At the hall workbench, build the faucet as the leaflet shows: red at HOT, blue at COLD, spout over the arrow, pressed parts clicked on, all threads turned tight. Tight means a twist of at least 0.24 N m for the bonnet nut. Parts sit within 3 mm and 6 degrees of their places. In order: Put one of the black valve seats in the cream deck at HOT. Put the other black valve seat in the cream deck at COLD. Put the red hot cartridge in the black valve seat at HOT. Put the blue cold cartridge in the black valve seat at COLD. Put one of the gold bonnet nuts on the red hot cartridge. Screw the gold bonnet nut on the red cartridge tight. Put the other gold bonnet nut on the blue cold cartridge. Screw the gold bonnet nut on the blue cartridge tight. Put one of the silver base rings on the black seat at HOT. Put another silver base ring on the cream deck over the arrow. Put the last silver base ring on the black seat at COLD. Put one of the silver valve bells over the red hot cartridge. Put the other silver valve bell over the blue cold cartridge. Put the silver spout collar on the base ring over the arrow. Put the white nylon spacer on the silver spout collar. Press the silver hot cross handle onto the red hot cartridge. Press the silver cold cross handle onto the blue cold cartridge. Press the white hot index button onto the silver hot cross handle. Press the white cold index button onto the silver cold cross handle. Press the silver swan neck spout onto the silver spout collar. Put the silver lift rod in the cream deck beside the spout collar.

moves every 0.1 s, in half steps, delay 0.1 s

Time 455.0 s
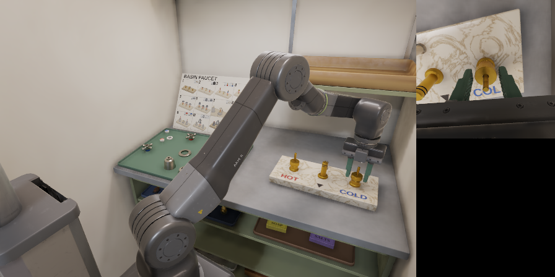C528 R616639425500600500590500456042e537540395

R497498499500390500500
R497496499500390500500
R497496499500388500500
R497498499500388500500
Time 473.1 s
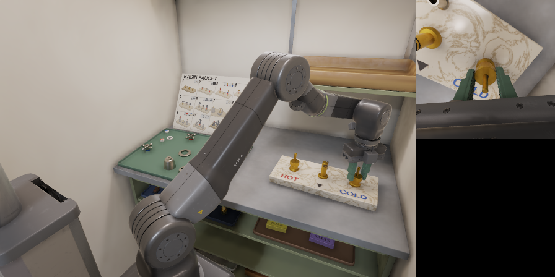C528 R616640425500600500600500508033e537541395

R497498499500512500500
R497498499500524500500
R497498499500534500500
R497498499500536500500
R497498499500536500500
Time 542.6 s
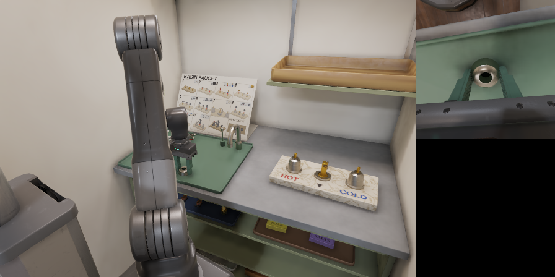C528 R468651463500600499414501552043e459518407

R520430494
R538416491
R554414487
R566420486
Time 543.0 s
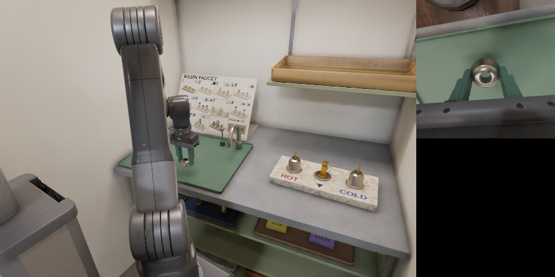C528 R473635462500600500414500552043e464511395

R579436484
R590454482
R596474480
R600488480
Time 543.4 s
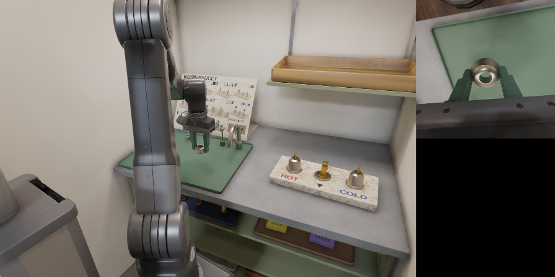C528 R491623458500600500414500552043e471509388

R603496480
R603500480
R602500478
R602500478
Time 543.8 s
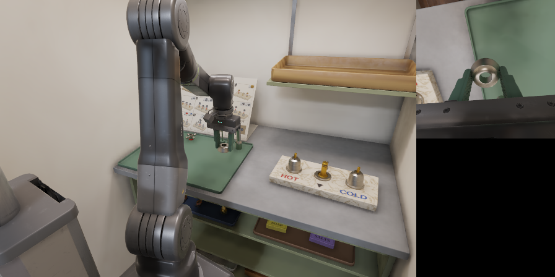C528 R514622454500600499414500552043e479510389

R603498480
R603500480
R602498478
R602498478
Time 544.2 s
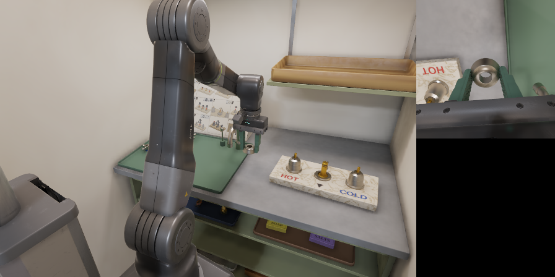C528 R536622450500600500414500552043e489512391

R602498478
R600500480
R600498480
R600498480
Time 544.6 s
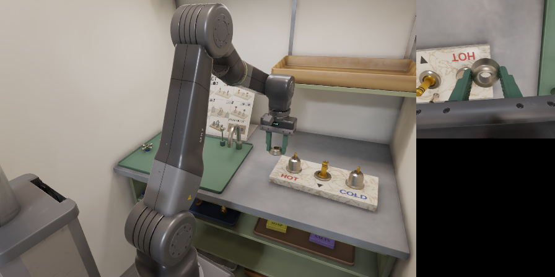C528 R559623445500600500414500552043e500517394

R600500480
R600504480
R598510481
R591516481
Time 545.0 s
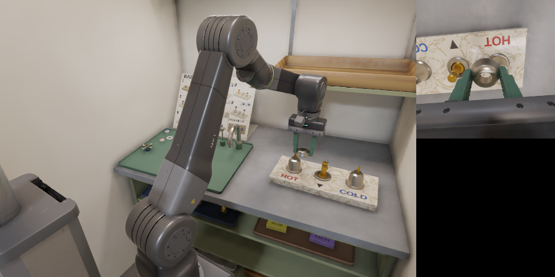C528 R581623441500600499414500552043e513524396

R570522486
R542522490
R517512496
hold
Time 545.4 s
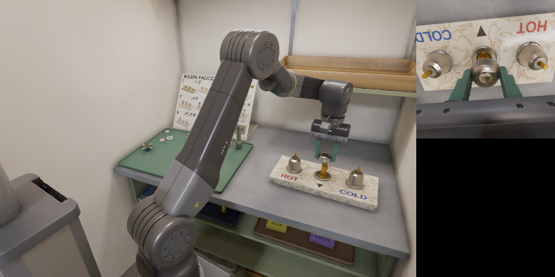C528 R594628438500600499414500552043e521529398

hold
R497498499
hold
R496498501
hold
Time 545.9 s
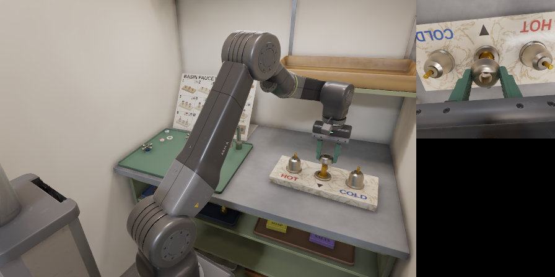C528 R595628438500600499414500552043e521529398

R496498501
hold
hold
hold
R499506498
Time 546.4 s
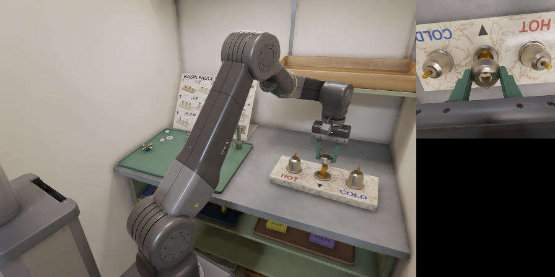C528 R594628438500600499414500552043e521529398

R499516498
R497526499
R497532499
R497542499
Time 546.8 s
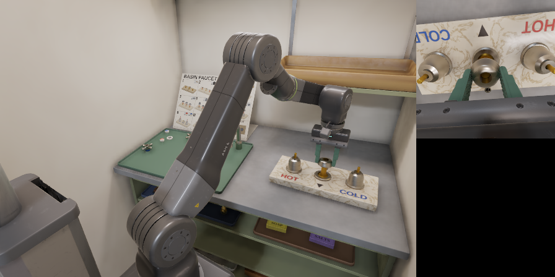C528 R594634438500600499414500552043e523531399

R499546498
R497540499
R497528499
R497512499
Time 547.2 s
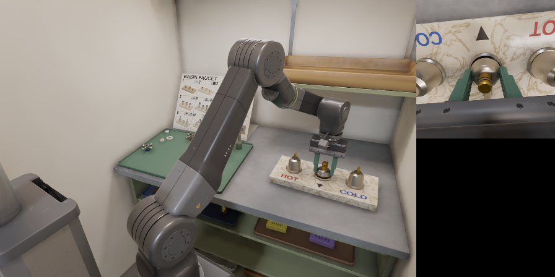C528 R594643438500600499414500552043e525534401

hold
hold
R499498498500500500510
hold
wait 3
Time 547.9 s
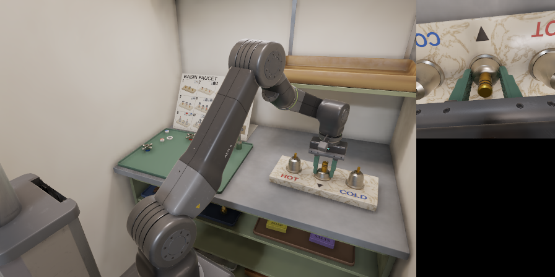C528 R594643438500600499414500552052e525534402

hold
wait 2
R497478499
R496454501
R491426504
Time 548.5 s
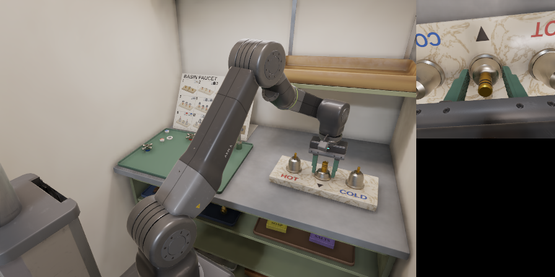C528 R594640438500600499414500552053e524532400

R481412511502498499500
R455422526503496498500
R430442543503494498500
R419454551503492498500
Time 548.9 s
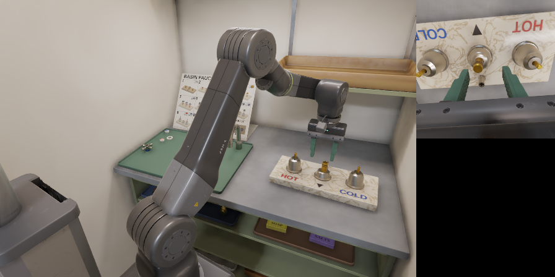C528 R587624442501600501413501550053e514524398

R417458552506490498500
R415458553506492498500
R415460553506492498500
R415464553504492499500
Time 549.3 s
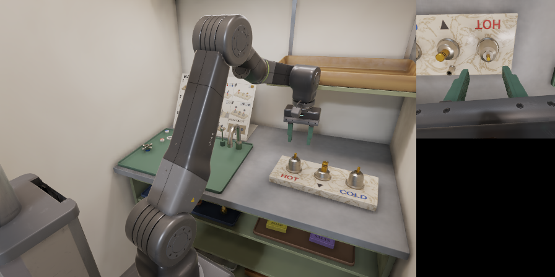C528 R570615455503600505410501544053e501518397

R415466553504492499488
R414470555506490498500
R414474555506490498500
R414480555506492498500
